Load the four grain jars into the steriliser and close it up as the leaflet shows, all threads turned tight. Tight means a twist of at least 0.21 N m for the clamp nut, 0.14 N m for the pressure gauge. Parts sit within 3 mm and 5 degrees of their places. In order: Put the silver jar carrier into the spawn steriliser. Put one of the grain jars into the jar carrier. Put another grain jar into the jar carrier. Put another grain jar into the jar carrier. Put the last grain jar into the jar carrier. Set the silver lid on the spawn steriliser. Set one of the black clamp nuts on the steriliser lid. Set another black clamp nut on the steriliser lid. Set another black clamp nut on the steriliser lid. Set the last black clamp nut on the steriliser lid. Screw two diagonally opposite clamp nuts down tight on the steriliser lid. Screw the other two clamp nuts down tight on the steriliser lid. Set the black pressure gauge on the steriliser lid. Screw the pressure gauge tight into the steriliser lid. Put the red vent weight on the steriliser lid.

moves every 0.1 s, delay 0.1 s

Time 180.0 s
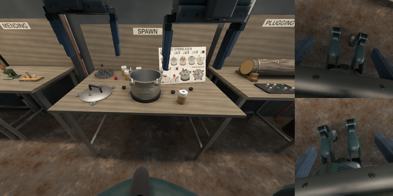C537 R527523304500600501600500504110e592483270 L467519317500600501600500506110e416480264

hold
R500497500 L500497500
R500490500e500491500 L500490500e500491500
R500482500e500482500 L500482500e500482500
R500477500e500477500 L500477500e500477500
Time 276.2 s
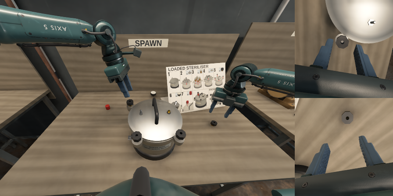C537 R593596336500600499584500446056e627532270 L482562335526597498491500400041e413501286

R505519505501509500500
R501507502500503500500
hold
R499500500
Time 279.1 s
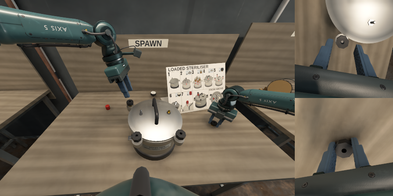C537 R598618339500600500573500431029e625538273 L482562335526597498491500400041e413502286

R481448500500502500500
R468451501500502500500e492482509
R456459501499503500500e486480517
R447466501499503499500e481479522
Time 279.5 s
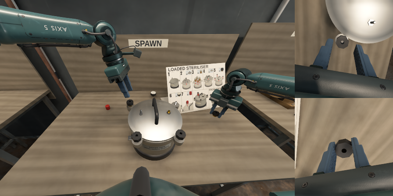C537 R590598339500600501570501429029e625532273 L482562335525597498491500400041e413502286

R443471501500503500500e477482526
R442474502500503500500e474481526
R442474502e470479526
R442474502500502500500
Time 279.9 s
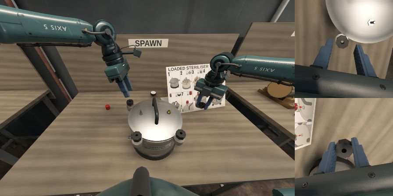C537 R566584340501600501567500426029e616524283 L482562335526597498491500400041e413501286

R444474501500503501500
R451478501
R462483501500501500500
R479491501500501500500
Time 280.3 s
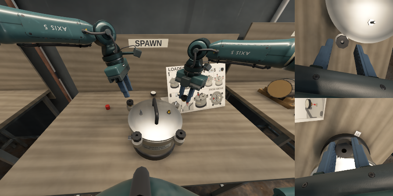C537 R543574340500600500565500424029e602516293 L482562335525597498491500400041e413501286

R493497500
R500500500
hold
R500500499
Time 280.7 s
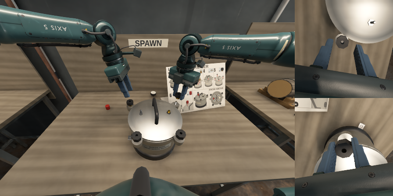C537 R537571341500600500564500423029e598515295 L482562335525597498491500400041e413501286

R498501496
R495503494
R496505495
R498508498
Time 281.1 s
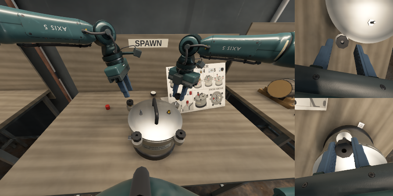C537 R537572339500600500564500423029e598515295 L482562335526597498491500400041e413501286

R500510500
R500510500
R500510500
R501510500
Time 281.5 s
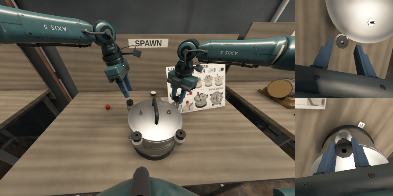C537 R536576339500600500564500423029e598516295 L482562335526597498491500400041e413501286

R501507500
hold
hold
R501501500500500500512
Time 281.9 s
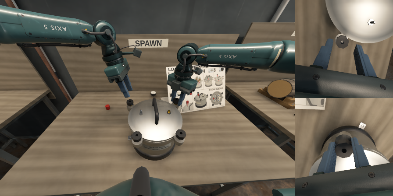C537 R536578339500600501564501423029e598517296 L482562335526597498491500400041e413502286

hold
hold
hold
hold
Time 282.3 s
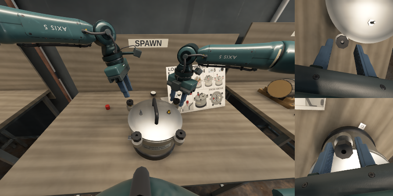C537 R536578339500600501564501423041e598518296 L482562335526597498491500400041e413502286

hold
R499489500500497500500e498492498 L504499487501505502500
R499479500500492500503 L508498472503511504504
R500480500500477500500 L511496458505516506500
R500490500500462500504 L513497450505519507500
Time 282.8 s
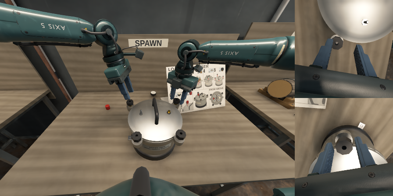C537 R536574339500600501568500427042e598515295 L483562329523597498483501401045e413500284

R500496500500455500500 L515497447504522507500
R500496500500454500500e500503501 L514497446503522507504e510483489
R500496500500454500500e499502501 L513502448503523508500e515484492
R500496499500454500504e500503501 L513509452502525509500e519488497
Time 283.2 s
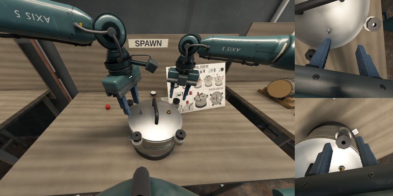C537 R536571339500600500597500478046e598517295 L489560308512599499454505411049e415493279

R500497500500458500500e500504502 L509520467501522508500
R500497500500466500500 L504525483501517506500
R500498500500480500500 L501518494500510503500
R500500500
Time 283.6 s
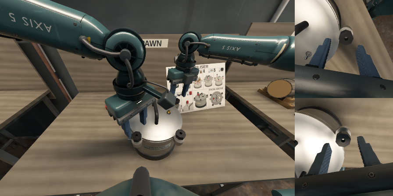C537 R536569339500600500593500536050e598518296 L493567293500600500429500430049e422490280

R500500500500499500500
L500500500
R500500500500499500500 L500502500
R499503501500493500500 L500509499500503499500
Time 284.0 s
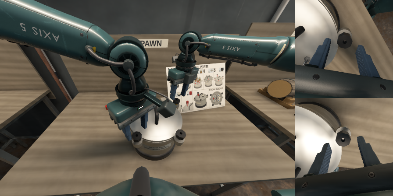C537 R536569338500600500590500543050e598518296 L493569293500600500427500432049e423490281

R499507501500486500497 L500517498500505499495
R499511501500483500500 L500521499500504500500
R499513501500485501496 L501520500
R499517500500491501497 L500513500
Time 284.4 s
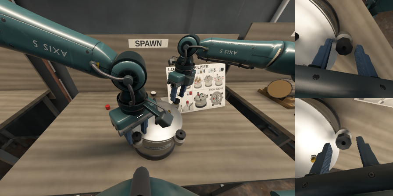C537 R536573339500600500581500559046e598520297 L493576292500600500423500436044e424492283

R500519500 L500505500
R500513500
hold
R500500500
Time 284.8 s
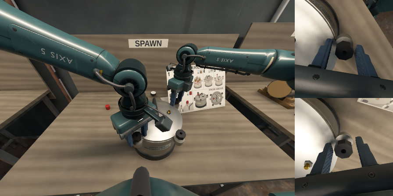C537 R535579339500600500577500563044e599524298 L493578292500600500423500436044e425493284

R500500500500500499496 L500499500500500500496
hold
R500500500500500500496 L500500500500500500496
hold
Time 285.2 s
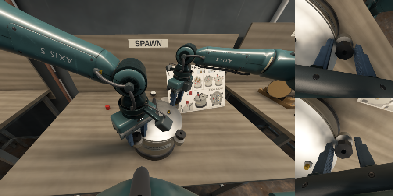C537 R535579339500600500577500563036e598524298 L493578292500600500423500436036e425493284

R500500500500500500496 L500500500500500500496
hold
R500500500500500500496 L500500500500500500496
hold
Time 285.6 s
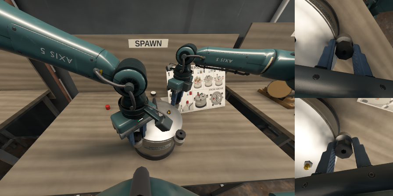C537 R535579339500600500577500564029e599524298 L493578292500600500423500436030e425493284

R501500500500500500496 L501500500500500499496
hold
hold
hold
R500500500500522500500e498494499 L500500501501520500500
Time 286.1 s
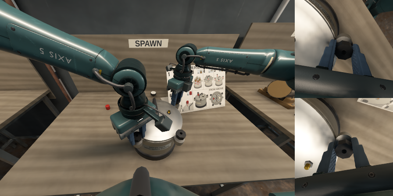C537 R535579339500600500577500563029e599524298 L493578292500600500423500436029e425493284

R500500500500545500500 L500500501501541500500
R500500500500555500500 L501500501500550500500
R500500500500556500500 L501500501500550500500
R500500500499556500500e498491498 L501500501500550499500
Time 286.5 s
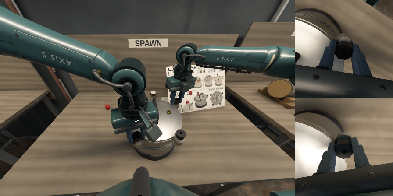C537 R535578339500600500598500517029e598521297 L493578292500600500403500477029e423498287

R499500500499556499500 L501500501500551499500
R499500500500556499500 L501500501500550499500e496513507
R498500500500556499500 L501500501500550499500
R498500500500556500500 L501500501500551499500
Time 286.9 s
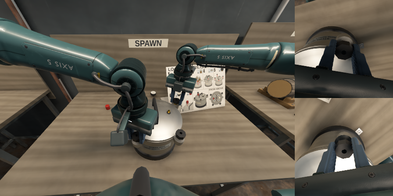C537 R536578339500600500580500440029e598518296 L493578292500600500412500548029e420504291

R498500500500556500500 L501500501500551499500
R497500501500556500500e496490498 L501499501500550499500
R497500501500556500500 L501499501500550499500
R497500502500556500500 L501499501500551499500e499510504
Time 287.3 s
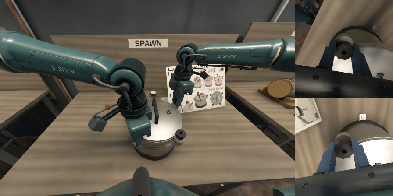C537 R536579339500600500511500401029e597515295 L493578292500600500467500594029e419511294

R497500502500556500500 L501499501500551500500
R497499502500556500500 L501499500500551500500
R497499503500556500500e493489498 L501499500500550500500
R497499503500556500500 L501499500500550500500
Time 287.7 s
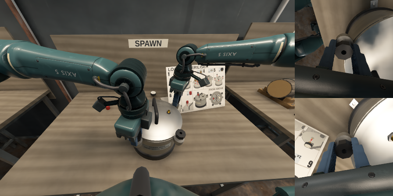C537 R536579338500600499436500423029e596512295 L493578292500600500539500592029e418516296

R497499503501556500500 L501499500499550500500
R498499504501556500500 L501499500499551500500e500510504
R498499504501556499500 L501499500500551500500
R498499504501556499500e491486497 L501499500500551500500
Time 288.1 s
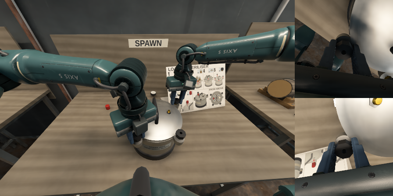C537 R536578338500600499400500494029e594508293 L493578292500600500591500542029e418521298

R499499504501556499500e495494499 L501499500500550500500
R499499504500556499500e497497500 L500499500500550500500
R500499503500556499500e499501501 L500499500500550500500
R500499503500556499500 L500499500500551500500
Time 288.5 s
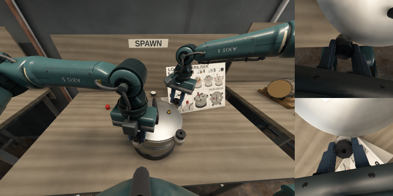C537 R535579338500600499427500568029e592505292 L493578292500600500596500471029e418526299

R500499503500556499500 L500499500500551500500
R500499503500556499500 L500499500500551500500e501508502
R500499502500553499500 L500499501500547501500
R500499502500534499500 L500499501500530500500
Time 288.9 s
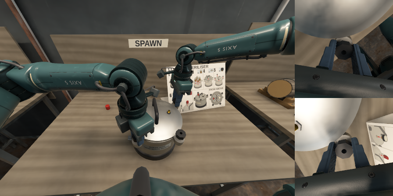C537 R535579339499600500500500600029e591502292 L493578292501600500551500414029e419530300

hold
hold
L500499501500500500500
hold
R500499501500500499512 L500499501500500500512
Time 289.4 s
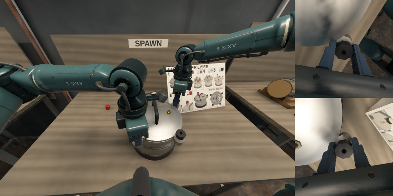C537 R535579339500600500530500596029e589500291 L493578292501600500526500403029e419532301

hold
hold
hold
R500500500500496500500 L500500499500496500500
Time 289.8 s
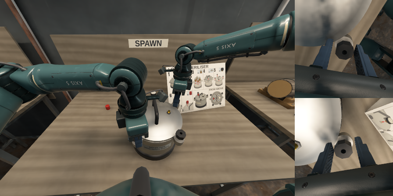C537 R535578339500600500530500595041e589500291 L493578292501600500526500403041e419532301

R500500500500478501500 L500500500500478500500
R500500500500458501500 L500500500500458500500e499491498
R501500500500448500500 L500500500500448500500
R501500500500446500500 L500500500500446500500
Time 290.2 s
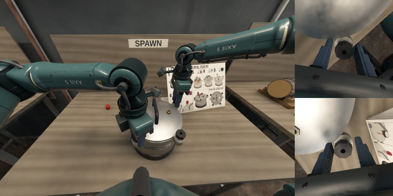C537 R535579339500600500490500599041e590502292 L493578292501600500562500421041e419530300

R500500500500446501500 L500500500500446500500e499488497
R500500500500446501500 L500500500500446500500
R500500500501446500500 L500500500500446500500
R500500500501446500500 L500500500499446500500
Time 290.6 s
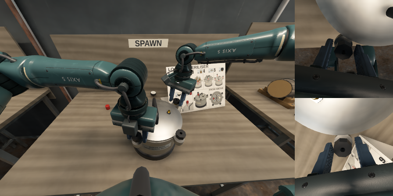C537 R535578339500600499423500563041e594508293 L493578292500600501599500488041e418525299

R500500500500446501500e504508502 L500500500499446500500e499487496
R500500500500446501500 L500500500500446500500
R500500500500446501500 L500499500501446500500
R500500500500446500500 L500500499500446500500
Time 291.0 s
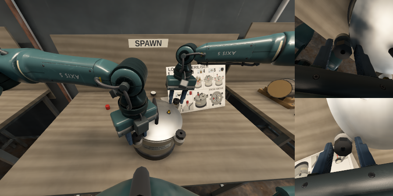C537 R535578339500600500401500489041e595512295 L493578292500600500578500562041e418520298

R500500500501447500500e502506502 L500500499500447500500e500487495
R500500500501447501500 L500500500500447499500
R500500500500446501500 L500500500500446500500
R500501500500446500500 L500500500500446500500e502485494
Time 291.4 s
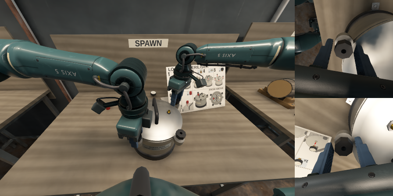C537 R535578339500600500436500423041e597515296 L493578292501600500512500599041e419515296

R500500501500446500500 L500500500500446500500
R500500500500446500500e501504501 L500500499500446500500
R500500500500446501500 L500500500500446500500
R500500500500446501500 L500500500500446500500
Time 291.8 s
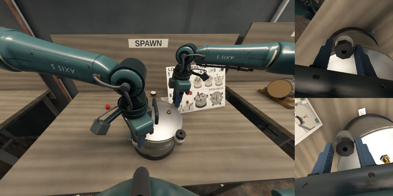C537 R535578339500600500510500400041e597518297 L493578292500600500438500579041e419509293

R500500500500446500500 L500500500500446500500e504482491
R500500500500446500500 L500500500500446500500
R500500500500446501500e501505501 L500499500500446500500
R501500500500450501500 L500500500500450500500
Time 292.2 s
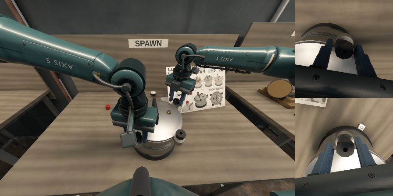C537 R535578339500600500577499437041e598522297 L493578292500600500401500512041e421502290

R500500500500468500500 L500500500500468500500
R500500500500487500500 L500500500500488500500
hold
R500500500500500500496 L500500500500500500496
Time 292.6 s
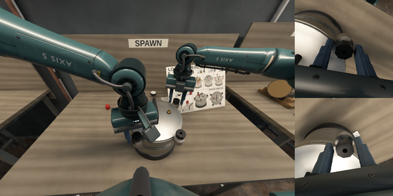C537 R535578339500600500596500471041e598523298 L493578292501600500404501473041e422498287

hold
L500500500500500500496
R500500500500501500496
L500500500500500500496
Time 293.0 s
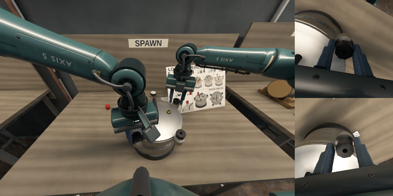C537 R535578339500600500596500471033e598523298 L493578292500600500404501473033e422498287

R500500500500500500496
L501500500500500500496
R499500500500500500496
hold
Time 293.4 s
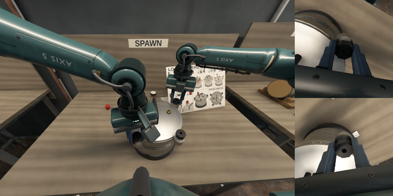C537 R536578339500600499596499471029e598523298 L493578292500600500404500473029e422498287

R499500500500500500496 L501500500500500500506
R499500501500503500500 L501500500500504500500
R499500501500522500500 L501500500500523500500
R499500501500543500500 L501500500500544500500
R499500501500554500500e498491498 L501500500500555500500e495515509
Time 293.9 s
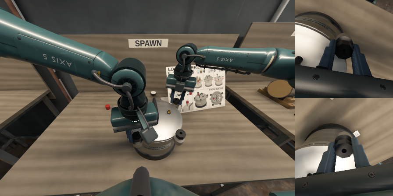C537 R536578339500600499591499459029e598523298 L493578292500600500401500485029e422499288

R498500501500556500500 L501500500500557500500
R498500501500556499500 L501499500500557500500
R498500501500557499500 L501499501500557500500
R498500501500557499500 L501499501500557500500e498514507
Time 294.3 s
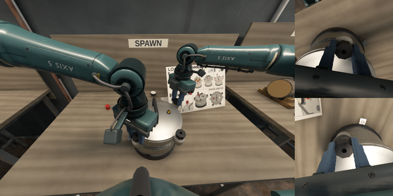C537 R536578339500600500535500406029e598520297 L493578292500600500421500561029e420506292

R498500502500556500500 L501499501500558500500
R497500502500556500500e496489498 L501499501500558500500
R497500502500557500500 L501499501500558500500
R498500503500557500500 L501499501500557500500
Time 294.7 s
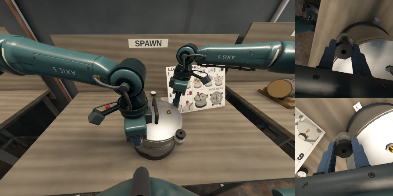C537 R536578338500600499456500410029e597517296 L493578292500600500491500600029e419513295

R498500503500557500500 L501499501500558500500e499512505
R498499503501556499500 L501499501500557500500
R498499503501557499500 L501499501500558500500
R498499503501556500500e495489497 L501499501500557500500
